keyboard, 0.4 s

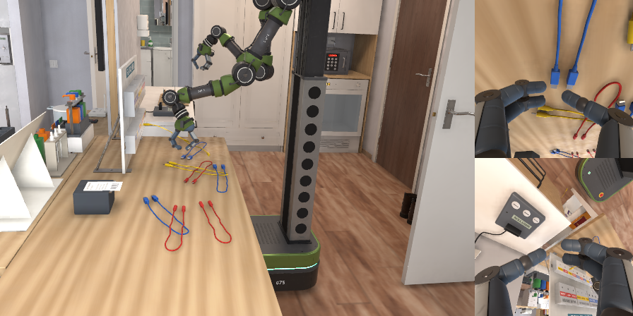R -203 307 2526, -19 94 -29, 84 0 -55, 20, tips 0 -19 129, 12 18 131, -12 19 131. L -218 589 1863, -3 98 -22, 98 -2 -22, 21, tips 0 19 129, 12 -19 130, -12 -19 130. Base. Camera 1429, 1 31 95, 100 -5 0

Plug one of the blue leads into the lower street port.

R> x1 L> d1 f20 w5 x4 thumb 0 -4 -2 index 0 2 -2 middle 0 2 -2
